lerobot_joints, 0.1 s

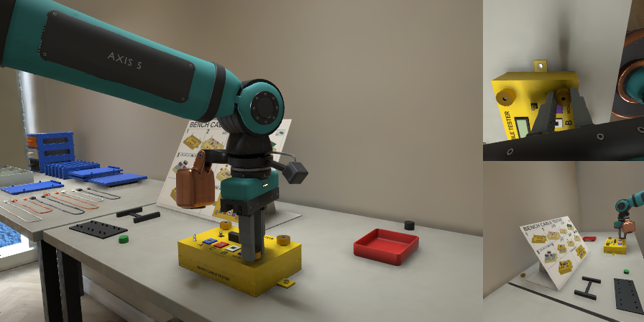R joints 9 -13 120 0 73 -121, 509 -69 66, 0 0 -100, -93 -38 0, 22. Camera 160 -493 281, 61 78 -13, 79 -62 -3
{"j1.pos": 8.7, "j2.pos": -12.7, "j3.pos": 119.9, "j4.pos": 0.0, "j5.pos": 72.7, "j6.pos": -120.9, "grip.pos": 20}

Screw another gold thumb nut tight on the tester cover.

{"j1.pos": 8.7, "j2.pos": -12.7, "j3.pos": 119.9, "j4.pos": 0.0, "j5.pos": 72.7, "j6.pos": -86.9, "grip.pos": 14}
